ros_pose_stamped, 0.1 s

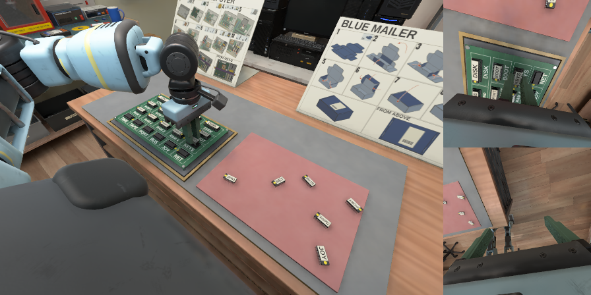R 436 -317 283, 0 0 -100, 0 -100 0, 110. L 431 350 58, 0 0 -100, -100 0 0, 15. Base. Head 39 46. Camera 190 51 411, 53 44 -73, 63 -77 0
right_pose: {position: {x: 0.4358, y: -0.3167, z: 0.2833}, orientation: {x: 1.000, y: 0.000, z: 0.000, w: 0.000}}
right_gripper: {position: 0.1100}
left_pose: {position: {x: 0.4314, y: 0.3496, z: 0.0578}, orientation: {x: 0.709, y: -0.705, z: 0.001, w: 0.001}}
left_gripper: {position: 0.0151}
base: {forward: 0.0000, left: 0.0000, turn_left: 0.000}
head: {pan: 0.686, tilt: 0.811}

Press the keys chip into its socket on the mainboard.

right_pose: {position: {x: 0.4356, y: -0.3168, z: 0.2834}, orientation: {x: 1.000, y: 0.000, z: 0.000, w: 0.000}}
left_pose: {position: {x: 0.4314, y: 0.3496, z: 0.0548}, orientation: {x: 0.708, y: -0.706, z: 0.001, w: 0.001}}
left_gripper: {position: 0.0082}
head: {pan: 0.684, tilt: 0.811}
